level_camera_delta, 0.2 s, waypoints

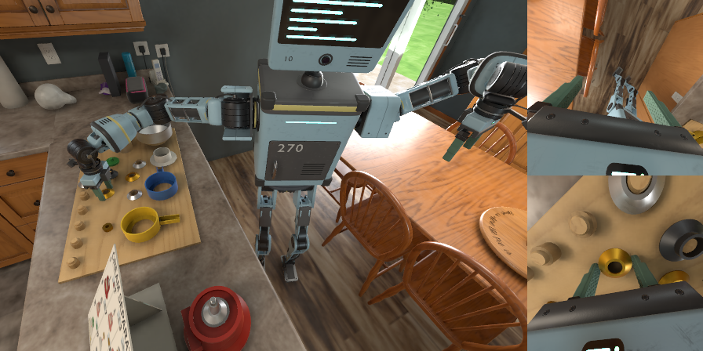R -592 773 674, 0 100 0, -2 0 100, 57. L 599 409 573, 0 100 0, -84 0 -54, 110. Base. Camera 797, 4 69 72, 100 -6 0

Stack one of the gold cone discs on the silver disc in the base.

R502488498498499500495 L499500500500501500500 B500500500
